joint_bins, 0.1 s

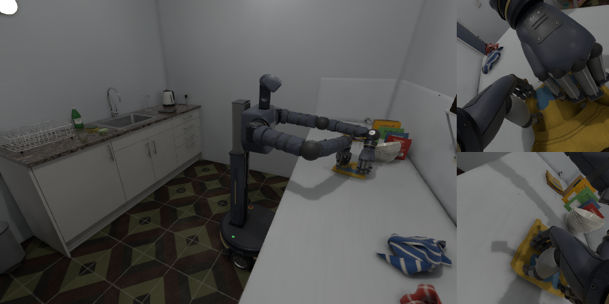R joints 89 23 -95 88 101 -47 -20, 535 44 917, 1 2 -100, 18 98 2, 44, tips 15 18 124, 21 76 125, 4 76 125, -13 77 122, -27 79 109. L joints 83 8 -80 36 116 -80 -77, 647 24 917, 0 -2 -100, 19 98 -2, 44, tips 15 -18 125, 21 -76 125, 4 -76 125, -12 -77 122, -28 -79 109. Torso joints 649. Base. Camera 429 -1278 1525, -41 82 -41, 90 44 -1

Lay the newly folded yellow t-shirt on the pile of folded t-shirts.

128 128 128 128 128 128 128 117 128 128 128 128 128 128 128 128 128 128 128 128 128 128 128 128 129 128 129 128 128 129 117 128 128 128 128 128 128 128 128 128 128 128 128 128 128 128 128 128 128 128
